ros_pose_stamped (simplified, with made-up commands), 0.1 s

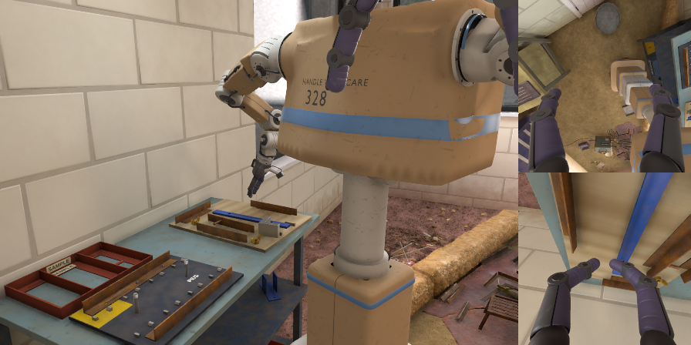R -184 -636 945, 7 -40 -91, 90 42 -12, 13, tips 0 -15 146, 0 15 147. L 424 329 1387, 0 0 -100, 0 -100 0, 126, tips 0 75 146, 0 -74 147. Base. Camera 703 485 1391, -61 -75 -25, -77 64 -1
right_pose: {position: {x: -0.1841, y: -0.6359, z: 0.9450}, orientation: {x: 0.514, y: 0.832, z: -0.156, w: 0.136}}
right_gripper: {position: 0.0132}
right_thumb: {thumb_x: 0.0000, thumb_y: -0.0151, thumb_z: 0.1460}
right_index: {index_x: 0.0000, index_y: 0.0147, index_z: 0.1470}
left_pose: {position: {x: 0.4239, y: 0.3289, z: 1.3874}, orientation: {x: -1.000, y: 0.000, z: 0.000, w: 0.001}}
left_gripper: {position: 0.1261}
left_thumb: {thumb_x: 0.0000, thumb_y: 0.0746, thumb_z: 0.1460}
left_index: {index_x: 0.0000, index_y: -0.0741, index_z: 0.1465}
base: {forward: 0.0000, left: 0.0000, turn_left: 0.000}

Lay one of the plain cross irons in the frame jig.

right_pose: {position: {x: -0.2340, y: -0.6247, z: 0.9414}, orientation: {x: 0.553, y: 0.810, z: -0.136, w: 0.138}}
right_gripper: {position: 0.0133}
right_index: {index_x: 0.0000, index_y: 0.0151, index_z: 0.1462}
left_pose: {position: {x: 0.4245, y: 0.3289, z: 1.3872}, orientation: {x: -1.000, y: 0.000, z: 0.000, w: 0.001}}
base: {forward: 0.0001, left: 0.0001, turn_left: 0.000}
